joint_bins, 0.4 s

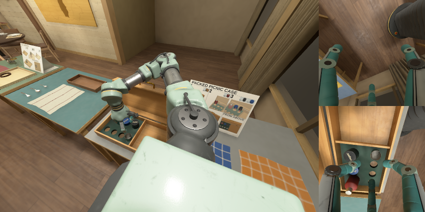R joints 88 67 -102 126 -128 95 145, 376 -319 962, 0 0 -100, 40 91 0, 60, tips 0 -38 147, 32 19 147, -33 19 147. L joints 109 29 65 110 27 122 84, 123 598 1196, 0 0 -100, 0 -100 0, 142, tips 0 82 147, 71 -41 147, -71 -41 147. Torso joints 444. Base. Head -67 46. Camera 56 -74 1481, 27 -64 -72, -92 -39 0

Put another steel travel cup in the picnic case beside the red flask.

128 128 129 128 128 129 128 107 128 128 128 128 128 128 128 128 128 128 128 128 128 128 128 128 255 128 128 128 128 128 128 128 128 128 128 128 128 128 128 128
